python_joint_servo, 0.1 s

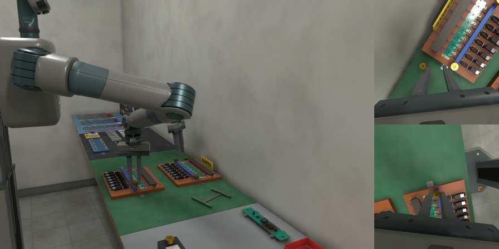R joints 79 23 -116 125 -117 72 -140, 400 -74 61, 1 0 -100, -93 37 -1, 23. L joints 72 33 -91 74 -100 65 -5, 723 221 63, 11 -14 -98, -73 -69 1, 38. Torso joints 814. Base. Camera 153 -1203 565, 38 90 -22, 92 -39 1
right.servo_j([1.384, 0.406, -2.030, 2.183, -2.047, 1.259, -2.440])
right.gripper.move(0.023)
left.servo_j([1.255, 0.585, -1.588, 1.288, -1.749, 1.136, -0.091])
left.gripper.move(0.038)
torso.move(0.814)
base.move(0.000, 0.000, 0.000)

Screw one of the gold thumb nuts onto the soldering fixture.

right.servo_j([1.384, 0.407, -2.030, 2.184, -2.048, 1.258, -2.439])
right.gripper.move(0.000)
left.servo_j([1.236, 0.537, -1.561, 1.099, -1.729, 1.093, -0.143])
